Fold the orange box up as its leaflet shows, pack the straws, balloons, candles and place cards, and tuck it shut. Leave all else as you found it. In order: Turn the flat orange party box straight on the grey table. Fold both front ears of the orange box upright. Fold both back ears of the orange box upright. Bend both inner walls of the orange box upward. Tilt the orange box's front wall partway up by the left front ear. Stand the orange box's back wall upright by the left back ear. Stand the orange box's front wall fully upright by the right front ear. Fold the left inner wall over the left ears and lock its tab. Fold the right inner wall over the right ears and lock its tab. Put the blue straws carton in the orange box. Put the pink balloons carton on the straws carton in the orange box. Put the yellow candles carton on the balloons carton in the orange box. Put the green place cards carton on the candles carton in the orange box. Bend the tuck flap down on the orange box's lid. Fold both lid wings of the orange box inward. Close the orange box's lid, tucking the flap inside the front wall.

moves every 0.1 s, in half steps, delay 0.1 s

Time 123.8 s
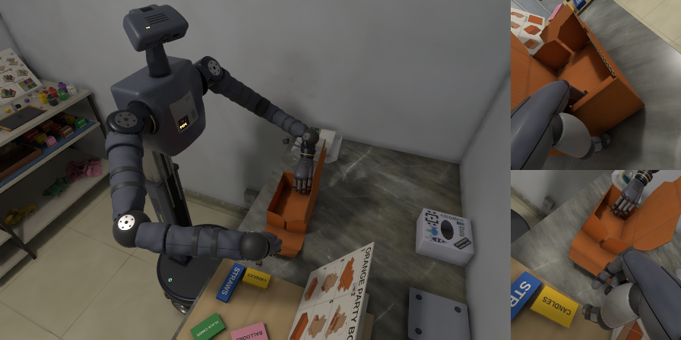C542 R497711383498600495536505593013t515527625i515567626m507543574r490540566l479539559e416656371 L538740489503600497535501594025t515474625i521434626m504434626r488433622l472431609e500689572

Rt500492502i500510502m499500508r500500503l500500501 Lm499501500
Rt500479502i499524502m498512533r500500521l501497511 Lm500500499
Rt500468499i502529500m496541547r497523548l499507536 Lm500499499
R503502499t501470497i502525497m498554539r497556551l496538547
Rt501480496i502517496m500546517r497559532l491565530 Li501488502
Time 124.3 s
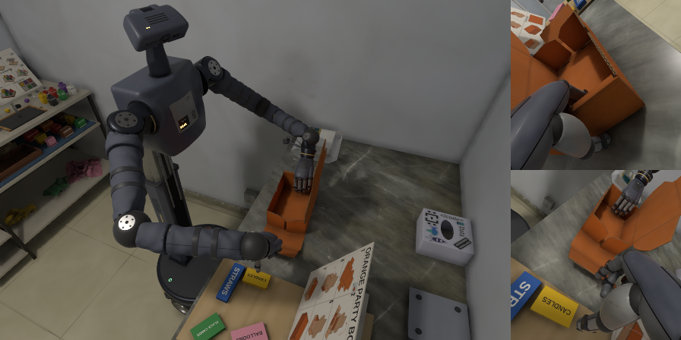C542 R497711383498600495535505593075t515497625i516597626m503578622r487561615l478546597e416656371 L539740489502600497535502594026t515474625i521432626m504434625r488433622l472431609e500689572

Ri505509498m501528503r500540507l494553508
Rm500513500r501519498l499527495
Ri503501500r501510498l500511495 Li501489502
R503506497t500509501i501493501m500495500r500497499l500495502
R502530488t500511502i500485501m500488500r500489500l500492504
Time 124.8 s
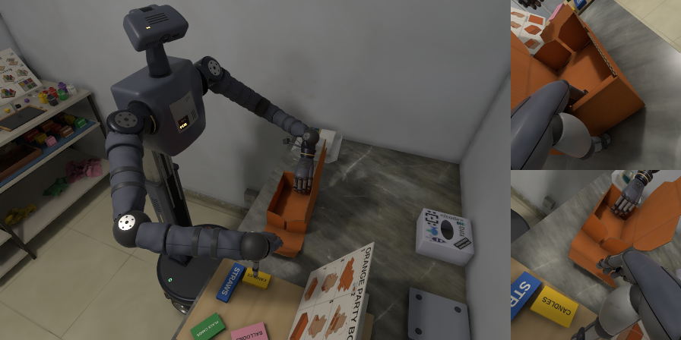C542 R497712383498600495536505593096t515490623i521604625m504605625r488604622l472601604e416656371 L538740489502600497535502594026t515474625i521432626m504433625r488433622l472431609e500689572

R502556482500498500500t500510501i500486501m500488500r500488500l500494503 Li501489502
R501566484503498499500t499507501i500496500m500495500r500495500l500498501
R503564491t500505500i500498500m500495500r500496500 Li501490501
R504560499505500497500i500498500m500499500 L496522501
R507550511508500496500t500512501i500492500m500497500
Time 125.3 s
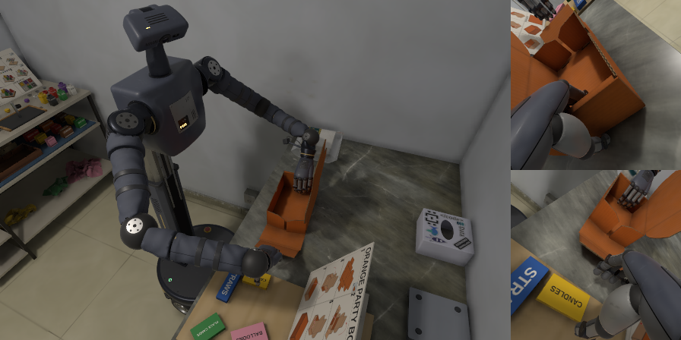C542 R497727381499600498535502594074t515503625i521591626m504592625r488591622l472592608e419663374 L538740489502600497535502594025t515474625i521433625m504433625r488433622l472431609e500689572

R514522532510500497500t500503500i500499500 Li501490502
R521492549512500496500t500511500i500495500m500495500e505502504
R524472559510500495500t500495499i500503500m500499500
R522464558510500497500
R523462556507500498500m500504500
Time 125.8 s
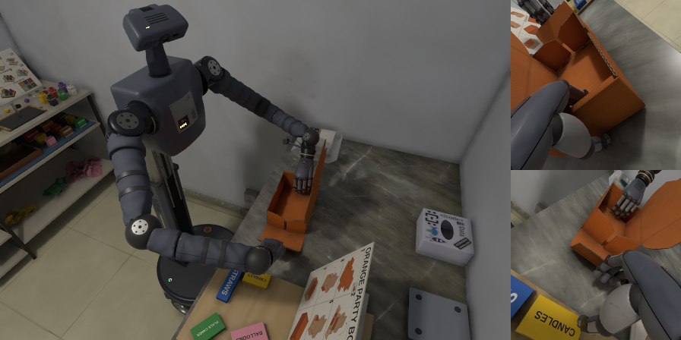C542 R502725393503600508535492593067t515507624i521588626m504588625r488591622l472592608e420665375 L538740489502600498535501594025t515474625i521433625m504433625r488433622l472431609e500689572

R522460554507500498500m500503500 Li501490503
R522464554514500496500 Li501491503
R523472556522500493500
R525486557529500491500
R528496556534500488500
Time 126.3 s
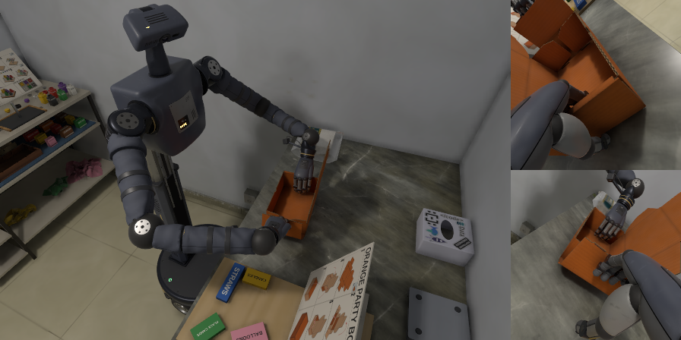C542 R508716409508597523534476591071t515504624i521589626m504590625r488591622l472592608e422668377 L538740489502600497535502594025t515474625i521434626m504433625r488433622l472431609e500689572

R529504556534500488500e513534523 Li501490501
R529508556534500488500e516534527
R529512556531500489500
R529516558524500491500m500499500
R530520561515500494500i500501500
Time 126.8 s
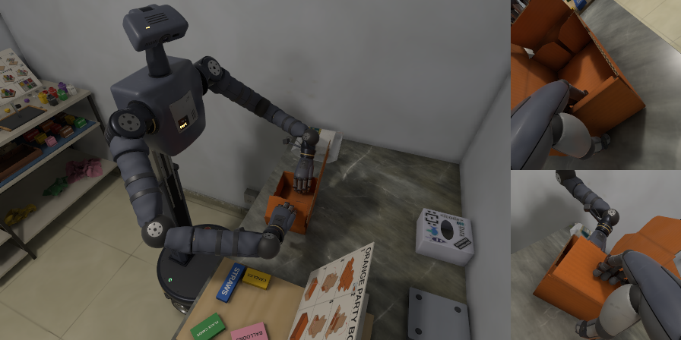C542 R515717426518585550529447580071t515504624i521589626m504591625r488591622l472592608e426677385 L538740489502600497535502594025t515474625i521433625m504433625r488433622l472431609e500689572

R530524561
R526528560490500505500
R523528552478500507500
R514518532484500505500
R507508511m500501500
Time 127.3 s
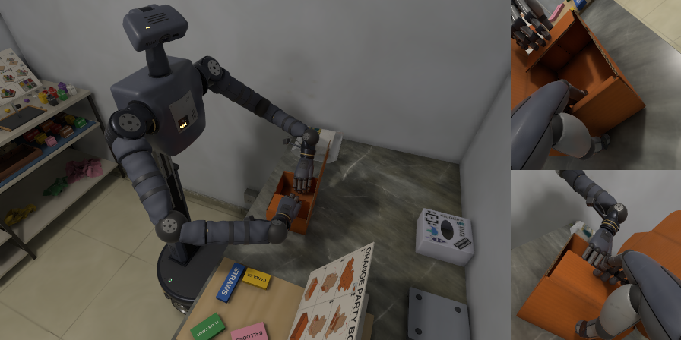C542 R521723440516589544530453583071t515504624i521590626m504590625r488591622l472592608e433680391 L538740489502600497535502594025t515474625i521433625m504433625r488433622l472431609e500689572

R504502499497500501500e502492494
R503502497
hold
Rt500503500m500498500r500499500l500498501
R502506501492502499500t500506500i500496500m500495500r500495500l500495501
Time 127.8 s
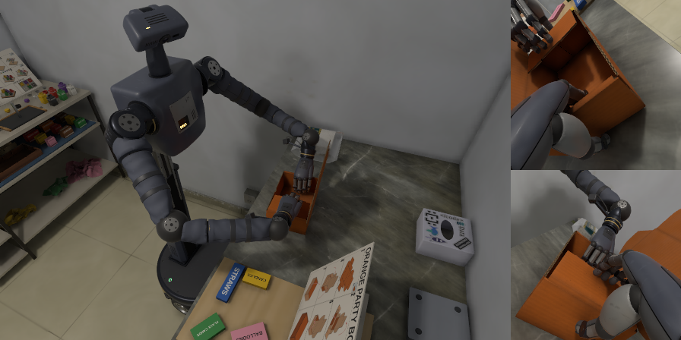C542 R521723440515589543530454584072t515504624i521590626m504591625r488591622l472592608e433679390 L538740489502600497535502594025t515474625i521433625m504433625r488433622l472431609e500689572

R501512503481502500500t500506500
R503516503473502499500t500506500i500496500m500495500r500495500l500495500 Li501491502
R503516503471502499500t500505500i500501500m500501500r500495500l500495500
R503516505471502499500t500505500r500495500l500495500
R503516505473502499500t500504500r500495500l500495500
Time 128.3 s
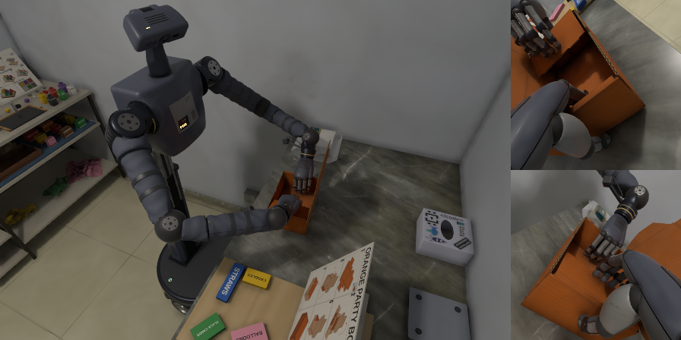C542 R521727440517596521532474591061t515512624i521589625m504588625r488582622l472583609e433675388 L538740489502600497535502594025t515474625i521433625m504433625r488433622l472431609e500689572

R501516503476502496500t500501500i500499500m500499500r500501500l500501500
R500514500482502490500t500506500i500495500m500497500l500504500
R499514497486502487500r500502500
R497514495486502487500t500506500m500497500l500501500 Li501492501
R499514496486502485500t500505499i500495500m500497500r500498500l500498500e487494489
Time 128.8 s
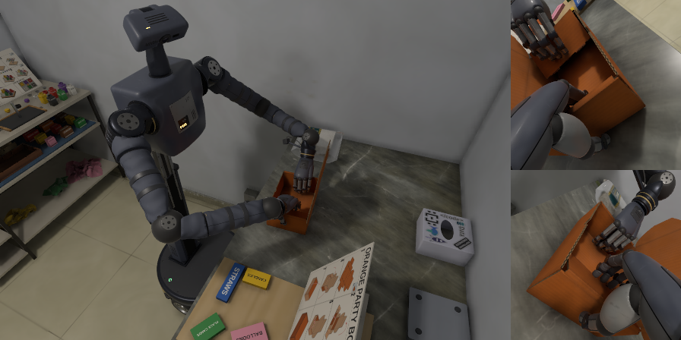C542 R521730440526596504532488594054t515517624i521586625m504586625r488583622l472585609e432673385 L538740489502600497535502594025t515474625i521433625m504433625r488433622l472431609e500689572

R499514496488500485500t500505499m500497500r500497500l500497500
R499512496490500486500i500495500m500497500r500497500l500497500 Li501492502
R497512495494500487500t500504500m500497500r500497500l500498500
R498510493498500489500i499496500r500497500l500498500
R498508493498498487500t501504500i500496500m500498500r500497500l500498500
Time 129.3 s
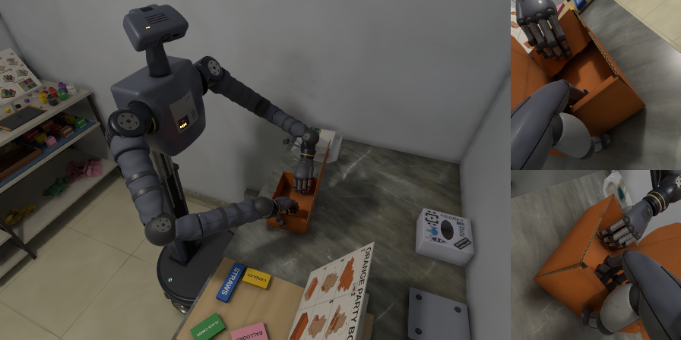C542 R520732438539592496531491595044t515522624i521582625m504582625r488579622l472581609e427673383 L538740489502600497535502594025t515474625i521433625m504433625r488433622l472431609e500689572

R498508493498498487500i500496500m500498500l500497500
R498510493498500489500t500504500m500497500r500498500
R498510493498500489500i500496500r500498500l500498500
R498508493496498486500t500503500i500495500m500498500r500498500l500498500
R499508491496498488500t500503500i500495500m500498500r500497500l500497500
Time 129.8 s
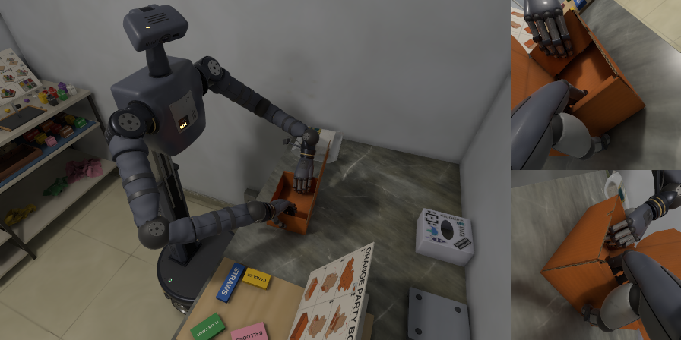C542 R519734437550586495528489595037t515527624i521580625m504578625r488575622l472577609e422675382 L538740489502600497535502594025t515474625i521433625m504433625r488433622l472431609e500689572

R500506494498500493500t500504499i500494499m500497499
Rt500505499i500493499m500497500r500497500l500498500
Rt500505499i500493499m500497500l500498500 Li501493503
R503502499t500505499i499492499m500497500 L503502499500500500500
Rt500506498i499491499r500498500l501498500
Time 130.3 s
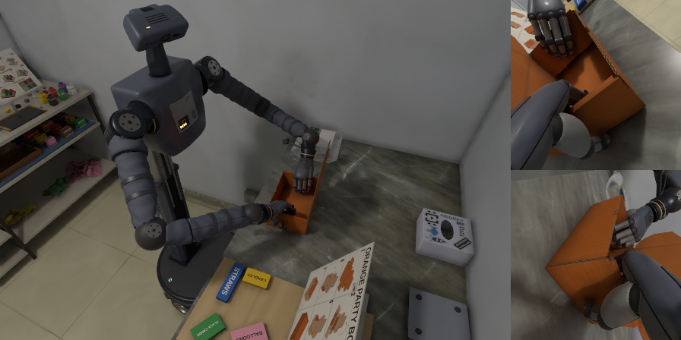C542 R519734436553585494528489595029t515531623i521577625m504574625r488572622l472574609e421676382 L538739489502600497535502594026t515474625i521432627m504433625r488433622l472431609e500689572

Rt501508498m500497499 Li501493501
Rt501509497i500492499r500498500l500498500 Li500496500
Rt501510498i500491499m500497500 Li500497500
Rt502511497m500497500
R499500502501500498500t502512497i500490499 L497510501i500498500
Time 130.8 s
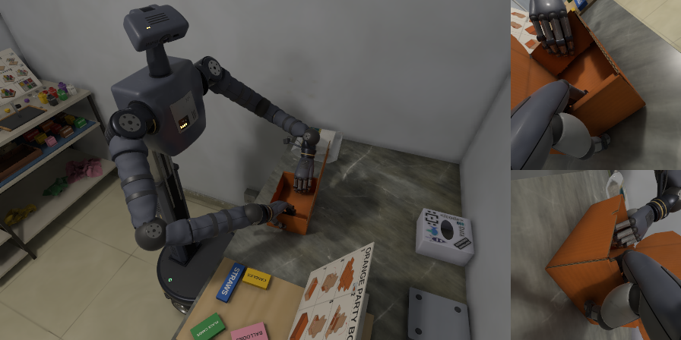C542 R519735436553585494528489595026t515532623i521575625m504572625r488570622l472572609e421676382 L539739489502600497535502594027t515474625i522429627m504433625r488433622l472431609e500689572

R499502502499498496500t502514495i500489498m500496499r500499500l500498500 L492518504503500497500
R498504499499498491500t502516495i500489498m500496499r500498500 L492524506506500496500i499499499
R497506497498498489500t502517494i499488498m500496499 Li500500499
R497506497497498490500t502517494i499487497m500496499
Rt503517494i499486497m500495499 Li501500500
